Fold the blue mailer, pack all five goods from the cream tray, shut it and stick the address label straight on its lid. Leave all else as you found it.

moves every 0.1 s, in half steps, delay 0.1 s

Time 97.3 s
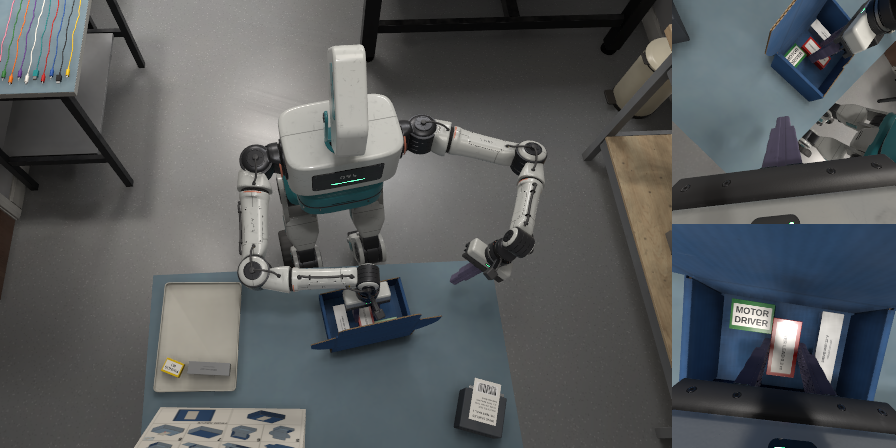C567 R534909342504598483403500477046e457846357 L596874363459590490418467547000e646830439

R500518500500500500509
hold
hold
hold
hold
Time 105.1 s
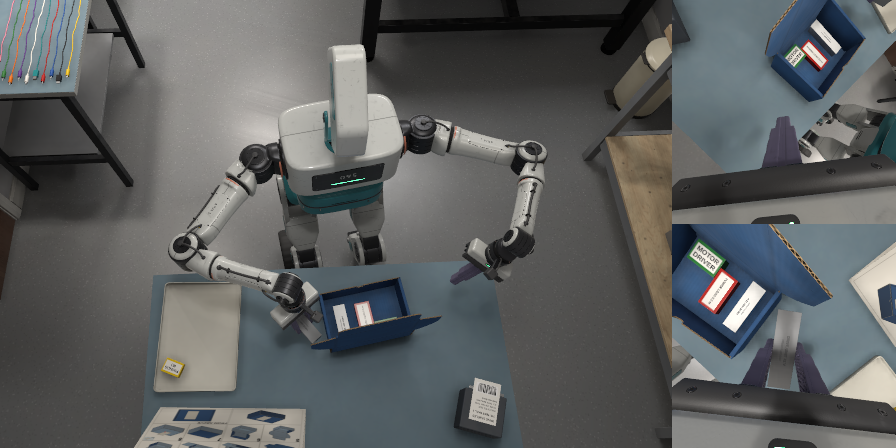C567 R488885331511599487426500432035e415836367 L596873363459590490418468547000e646830439

R602500515499532498500
R601500518499532498500
R600500520499532498500
R600502525499532498500
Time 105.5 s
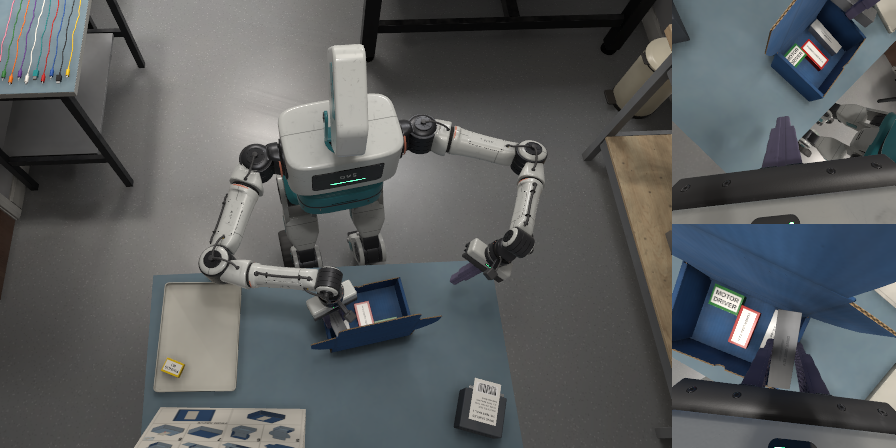C567 R514886335507599485410500455035e437835358 L596874363459591490418468547000e646830439

R599500527499532498500
R575500522500524500500
R535500511
R507500501499502498500
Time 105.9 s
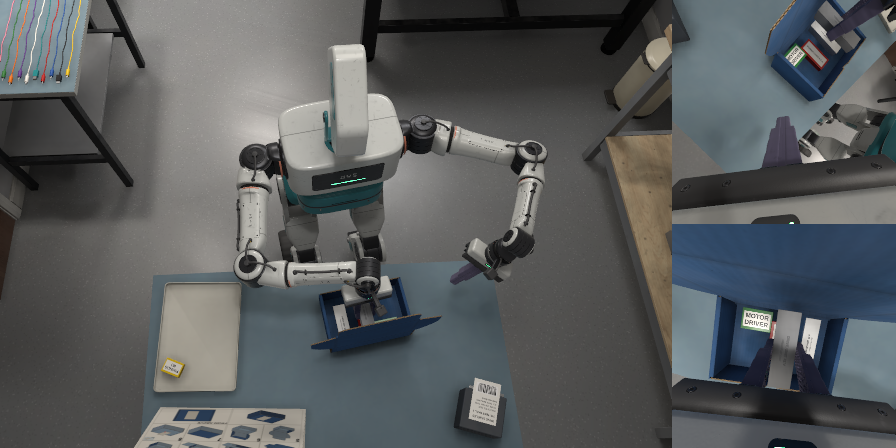C567 R534886340503599484403499477035e458834357 L596874363459591490418468547000e646830439

hold
hold
R500534500
R500568500
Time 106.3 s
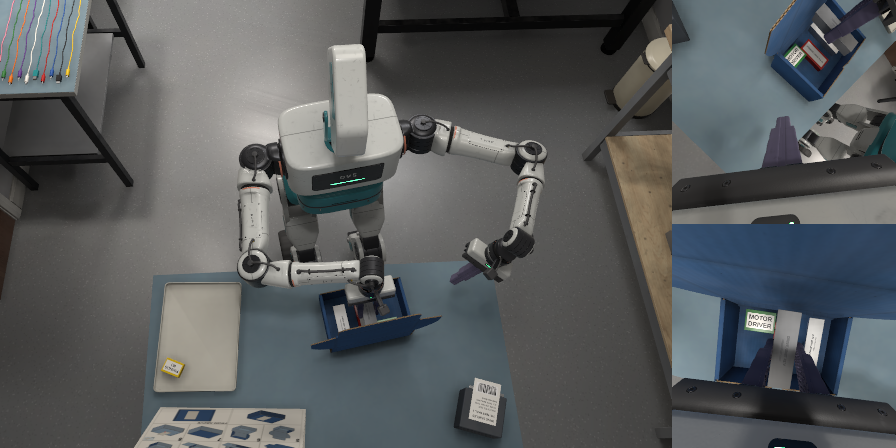C567 R535886340504599483403500478035e459835357 L596874363459591490418468547000e646830439

R498572501
R500556500
R500542500
R500534500500500500510e498510501
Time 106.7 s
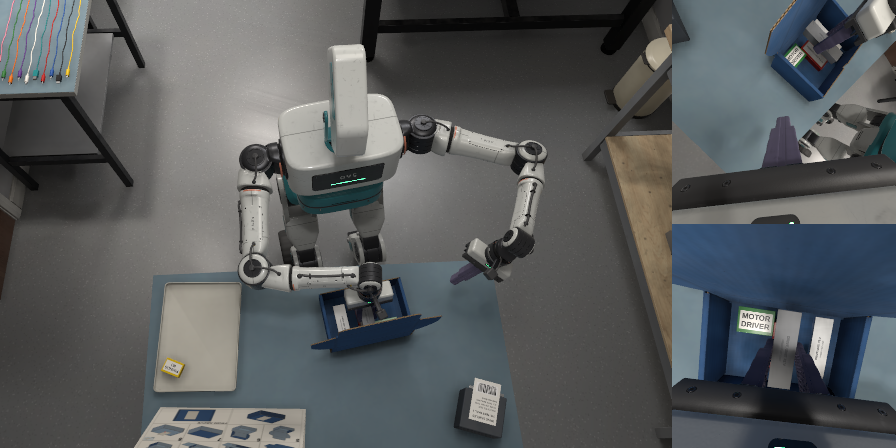C567 R535900340504599484403500478035e458842357 L596874363459590490418467547000e646830439

R500518500500500500509
hold
R500500500
hold
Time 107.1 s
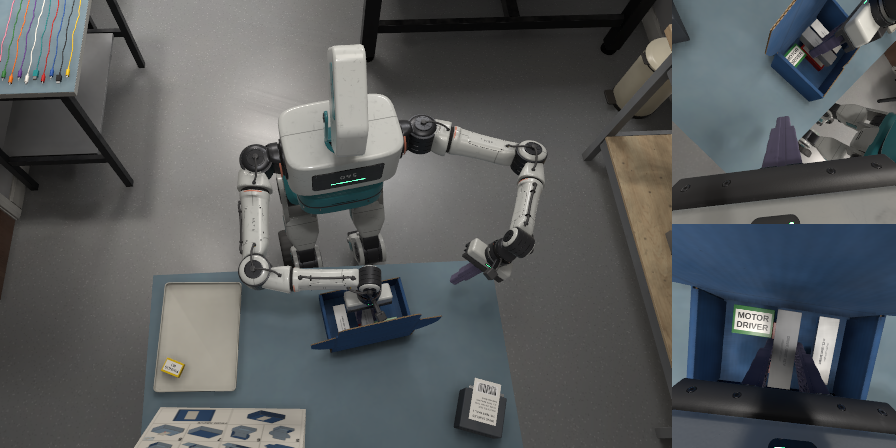C567 R535905340504599483403500478035e457844357 L596874363459590490418467547000e646830439

R500500500
R500494500
R500468500
R497438499500500500521
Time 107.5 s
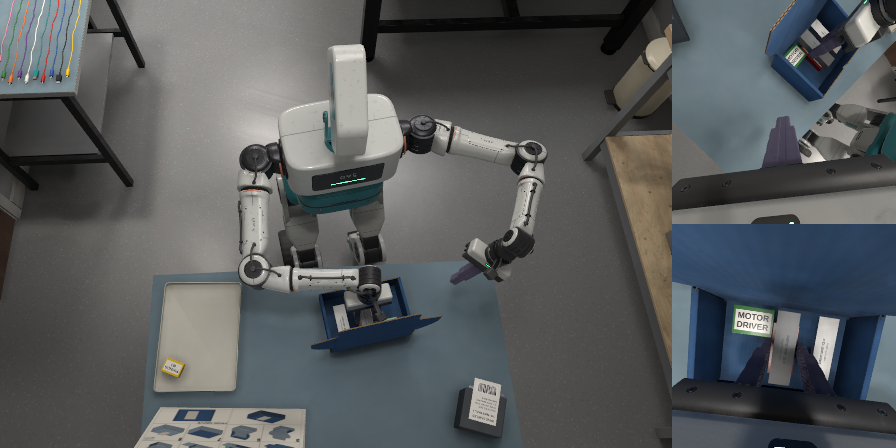C567 R535904340504599484403500478044e457843357 L596874363459590490418467547000e646830439

R486418497500498500500
R468416492500494500500
R436444484500486500500
R409480476500480500500
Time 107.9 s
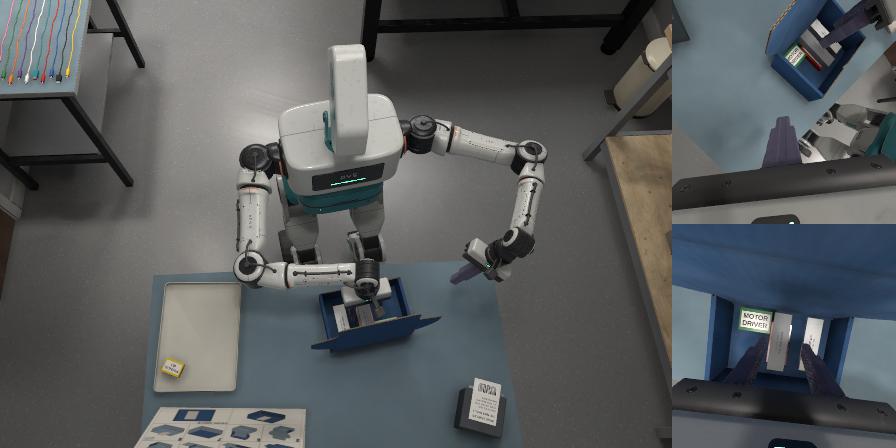C567 R531888339504598483403500476065e455836356 L596874363459590490418467547000e646830439

R398500474500480500500e399500513
R396504475501480502500
R396502475501480502500
R395502478501480502500
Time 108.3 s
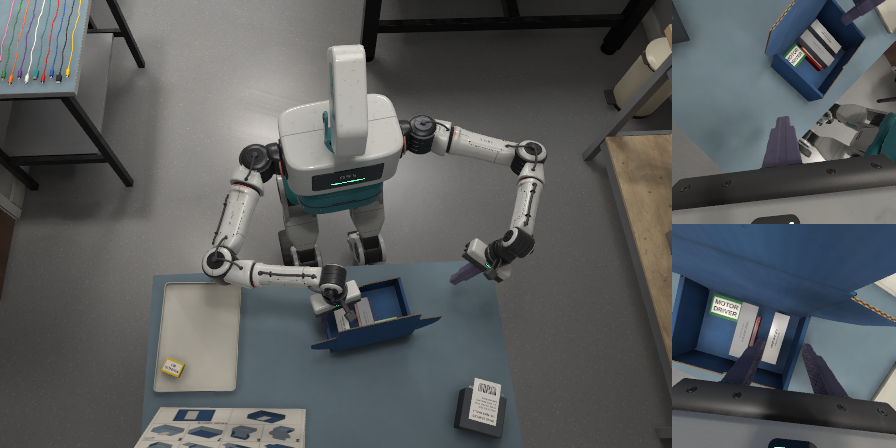C567 R513886335507598484407500463065e433836359 L596874363459590490418467547000e646830439

R395504479501478502500
R395502479500478500500
R394502480500480500500
R394502480501480502500e432496549
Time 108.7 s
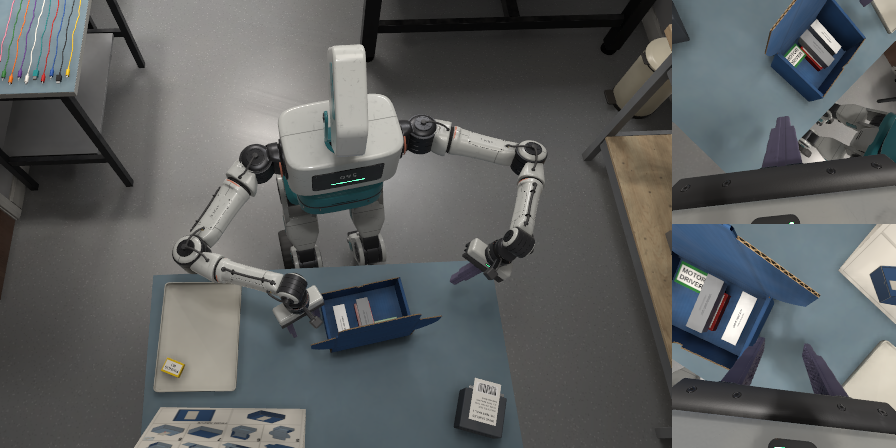C567 R486886329510598485416500446065e413838368 L596874363458590490418467547000e646830439

R395504479501480502500e441496549
R396502475500480500500e447496549
R396502471500480500500
R398502465499480503500
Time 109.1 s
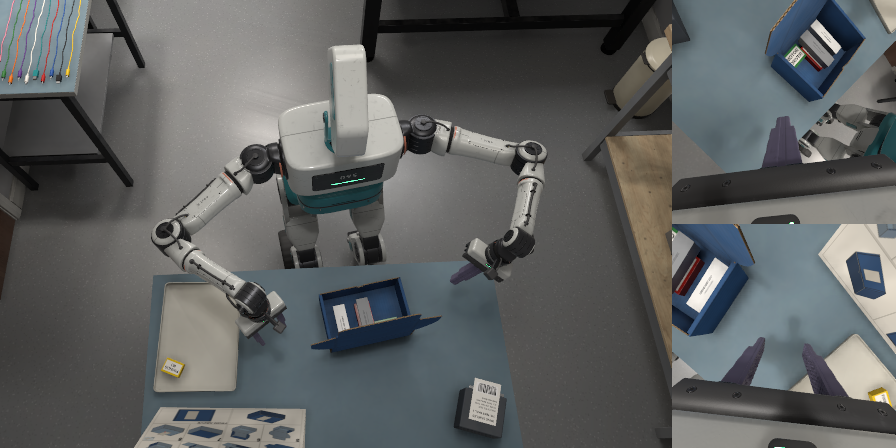C567 R463887324512598487425501434065e399837380 L596874363459590490418467547000e646830439

R400502464499478503500
R400502464501478502500
R398502465500480500500
R397502468498480501500
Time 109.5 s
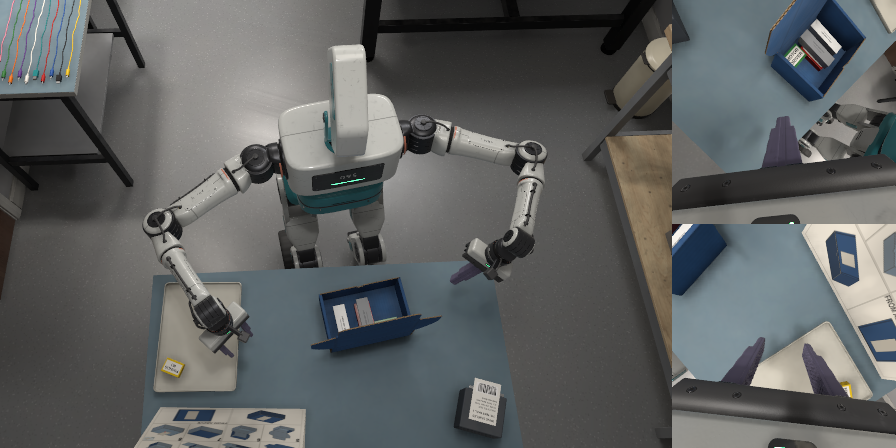C567 R441887316514599490437501422065e393837386 L596874363459590490418467547000e646830439

R397502472499480503500
R395502473499480503500
R397502472498478501500e505492491
R396502471498478501500e514490483
